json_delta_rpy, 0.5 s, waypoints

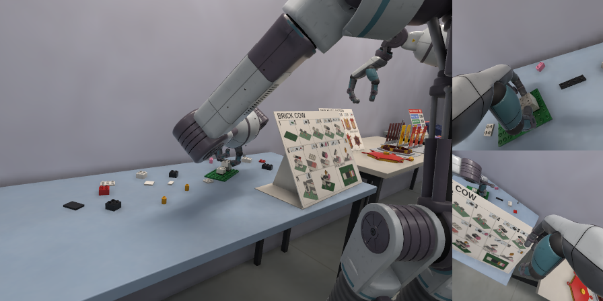R 593 -178 379, -17 -13 -98, 78 59 -22, 45, tips 21 26 153, 30 90 155, 5 91 154. L 634 368 36, 0 0 -100, -47 -88 0, 13, tips 25 -34 133, 26 -81 135, 9 -55 79. Base. Camera -554 477 394, 97 -8 -24, -6 -99 9

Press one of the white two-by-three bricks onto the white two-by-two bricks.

{"right": {"position": {"x": 0.5, "y": 0.4, "z": 1.8}, "rotation": {"roll": 0.0, "pitch": -0.1, "yaw": 0.0}, "thumb": {"thumb_x": 0.2, "thumb_y": 0.5, "thumb_z": 0.0}, "index": {"index_x": 0.0, "index_y": -0.2, "index_z": 0.5}, "middle": {"middle_x": 0.0, "middle_y": -0.1, "middle_z": -0.1}}, "left": {"position": {"x": -0.1, "y": 0.0, "z": -0.4}, "rotation": {"roll": 0.0, "pitch": 0.2, "yaw": 0.0}, "grip": 0.16, "thumb": {"thumb_x": -0.2, "thumb_y": 5.2, "thumb_z": 0.0}, "index": {"index_x": -0.2, "index_y": -4.6, "index_z": 0.1}, "middle": {"middle_x": 0.0, "middle_y": -0.1, "middle_z": 0.0}}}
